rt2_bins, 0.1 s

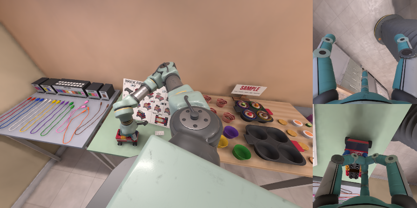R 334 -273 98, 1 0 -100, -10 99 0, 0, tips 0 -6 131, 5 4 131, -6 3 131. L 269 409 379, 0 0 -100, 25 -97 0, 142, tips 0 82 147, 71 -41 147, -71 -41 147. Base. Head -62 45. Camera 61 -70 676, 33 -62 -71, -88 -47 0

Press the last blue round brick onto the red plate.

0 128 128 132 128 128 128 255 128 124 131 131 130 132 125 130 132 128 128 128 128 128 128 0 128 128 128 128 128 128 128 128 128 128 128 128 128 128
